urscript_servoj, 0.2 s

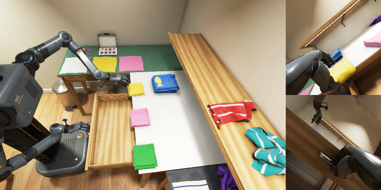R joints -19 25 -58 95 -101 -60 116, 361 -39 702, 72 -4 -69, 69 -3 72, 0, tips 17 45 121, 24 55 123, 6 53 123, -14 58 120. L joints 76 75 -111 104 -22 -40 132, 665 230 873, 52 -3 -85, -85 5 -52, 60, tips 17 -8 124, 27 -85 124, 6 -85 124, -16 -85 121. Torso joints 601. Base. Camera 656 -577 1721, 14 62 -77, 99 -15 5
servoj([-0.3365, 0.4407, -1.0132, 1.6636, -1.7620, -1.0456, 2.0299]) # right
rq_move(255) # right
set_thumb([0.017, 0.045, 0.121]) # right
set_index([0.024, 0.055, 0.123]) # right
set_middle([0.006, 0.053, 0.123]) # right
set_ring([-0.014, 0.058, 0.120]) # right
servoj([1.3278, 1.3007, -1.9459, 1.8134, -0.3849, -0.6954, 2.2955]) # left
rq_move(96) # left
set_thumb([0.017, -0.008, 0.124]) # left
set_index([0.027, -0.085, 0.124]) # left
set_middle([0.006, -0.085, 0.124]) # left
set_ring([-0.016, -0.085, 0.121]) # left
set_torso([0.601])
set_base([0.000, 0.000, 0.0000])

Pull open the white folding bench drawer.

servoj([-0.3522, 0.4512, -1.0218, 1.6808, -1.7739, -1.0619, 2.0335]) # right
set_thumb([0.022, 0.073, 0.105]) # right
set_index([0.023, 0.038, 0.116]) # right
set_middle([0.006, 0.047, 0.120]) # right
set_ring([-0.014, 0.054, 0.119]) # right
servoj([1.3285, 1.3031, -1.9465, 1.8187, -0.3851, -0.6991, 2.2939]) # left
set_thumb([0.017, -0.009, 0.124]) # left
set_middle([0.006, -0.084, 0.124]) # left
set_base([0.000, 0.000, -0.0002])
